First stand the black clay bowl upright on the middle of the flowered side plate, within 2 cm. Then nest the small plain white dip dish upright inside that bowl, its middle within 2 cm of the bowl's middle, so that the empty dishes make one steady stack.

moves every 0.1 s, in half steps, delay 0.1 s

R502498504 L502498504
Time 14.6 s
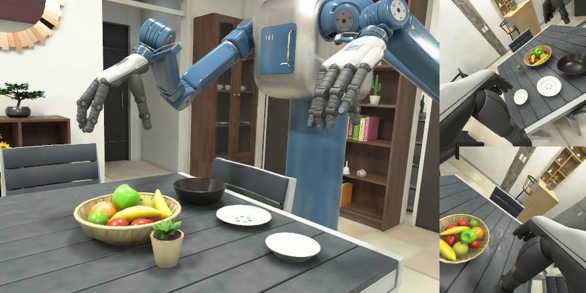C509 R434521471500600500422500438136t521485675i530648677m506649678r482650673l460647646e459499596 L571509442500600500577501563136t521515675i530352677m506351678r482350673l460353646e687501494

Lt500502500i500497499m500499500
R499496503 Lt500512495i500483492m500492495r500496498l500499499
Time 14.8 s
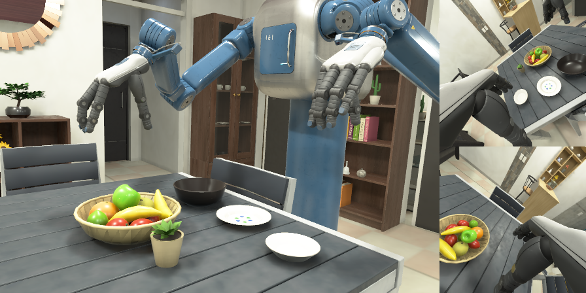C509 R435521471500600500422500438136t521485675i530648677m506649678r482650673l460647646e459499596 L571509442500600500577501563136t521516675i530351677m506351678r482350673l460353646e687501494

R499496503 L499496503t499522488i500473482m500482488r500492495l499492495
Lt501528482i500471475m500474481r500474481l499484489
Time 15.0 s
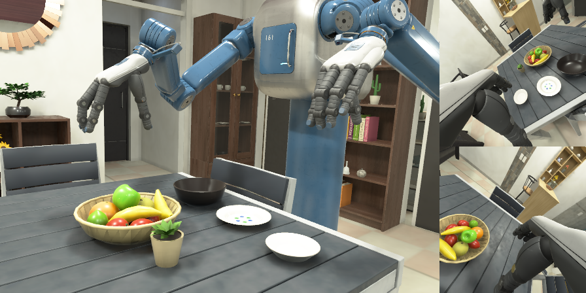C509 R434520471500600500422500438136t521485675i530648677m506649678r482650673l460647646e459499596 L571509442500600500578501563136t521523672i530342673m506346675r482348671l460354646e687501494

Lt502524482i500481480m500475480r500470478l497474478
Lt499515487i500491490m500487487r500476478l497476476
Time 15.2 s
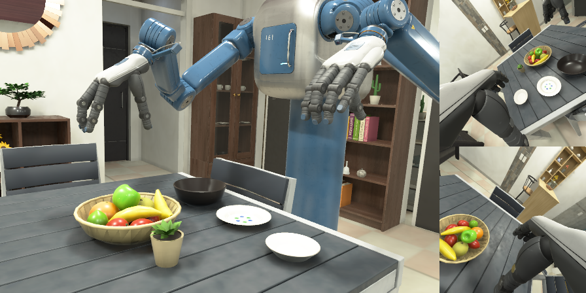C509 R434520471500600500422500438136t521485675i530648677m506649678r482650673l460647646e459499596 L571509442500600500578501563136t522543660i530323656m506328662r482331660l459342638e687501494

Lt499507492i500495494m500492490r500490488
Lt496502496m500495494r500496494
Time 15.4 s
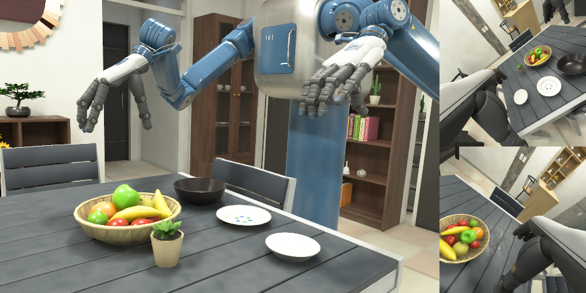C509 R435520471500600500422500438136t521485675i530648677m506649678r482650673l460647646e459499596 L571509442500600500578501563136t521552652i530318651m506319653r482316646l458326623e687501494

Lt500500498i500501500m500499499r500500501l499498497
L484504512500502500500t501496502i500507507m500505506r500504505l502506507
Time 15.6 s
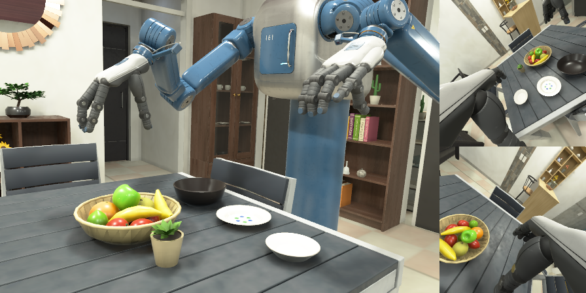C509 R435520471500600500422500438136t521485675i530648677m506649678r482650673l460647646e459499596 L571509442500600500578501563136t520552649i530315648m506316649r482315643l457324620e687501494

L460516527500504500500t502492505i500510510m500509510r500508509
L435526539500506500500t501491509i500511511m500511511r500510510l502505506
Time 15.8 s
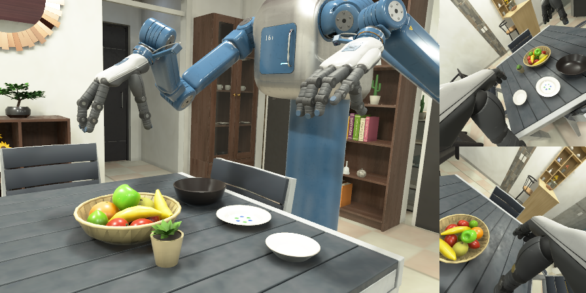C509 R435520471500600500422500438136t521485675i530648677m506649678r482650673l460647646e459499596 L569510443500600500578500562136t521550651i530320653m506319653r482317647l458328626e686501494

L418530547498508501500t500491510i500505505m500505505r500506505
L414532552498512501500t500497505i500504504m500504504r500506505
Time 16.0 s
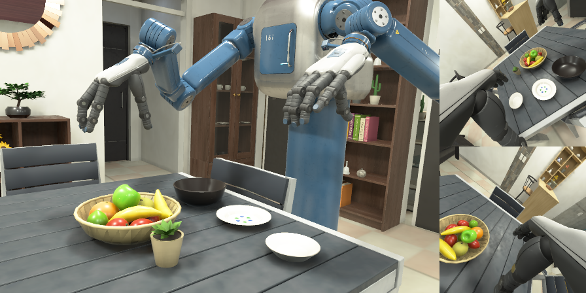C509 R435520471500600500422500438136t521485675i530648677m506649678r482650673l460647646e459499596 L561514447500600500580500561136t522544657i530327660m506326660r482324654l459331629e683501490

L413532554499514503500t500496503i500502501
L412534552501514502500t500499499i500503501m500501500
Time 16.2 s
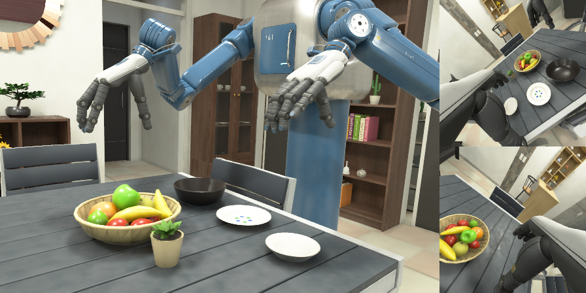C509 R434521471500600500422500438136t521485675i530648677m506649678r482650673l460647646e459499596 L551518453501600499582500557136t521541661i530328661m506328662r482327656l459332629e678502485

L412534552501514502500t500501499i500501500m500501500
L412532552500516504500t500499501i500499499e420546495
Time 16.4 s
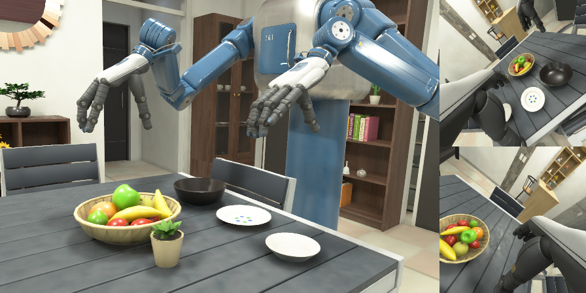C509 R435520471500600500422500438136t521485675i530648677m506649678r482650673l460647646e459499596 L542522458502600500585499553136t521540660i530330661m506328662r482328657l459332629e671504482

L410534553500516504500t500498501i500501500m500502501e419550502
L410534553500516504500t500493503i500504502m500503501e417546503
